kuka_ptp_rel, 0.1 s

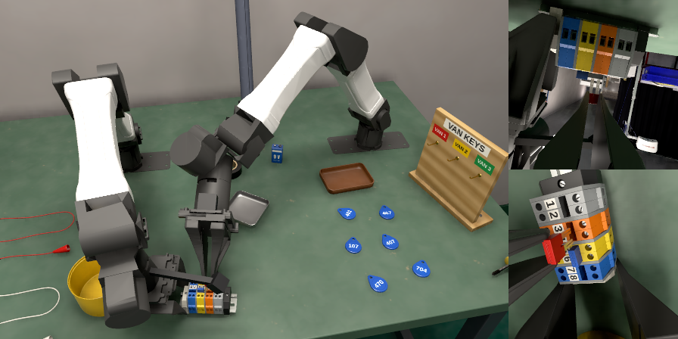R joints 9 41 74 74 80 109, 460 -166 18, -19 15 -97, 96 -17 -21, 43. L joints 55 37 87 0 129 23, 462 -118 75, 89 -17 -43, 20 98 0, 10. Camera 869 -88 664, -74 9 -66, 12 99 -1

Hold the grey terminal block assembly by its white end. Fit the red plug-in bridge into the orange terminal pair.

R: GRIP(39.2)
L: PTP_REL {A1 0.00, A2 0.69, A3 0.00, A4 0.01, A5 0.00, A6 0.00}
L: GRIP(0.0)
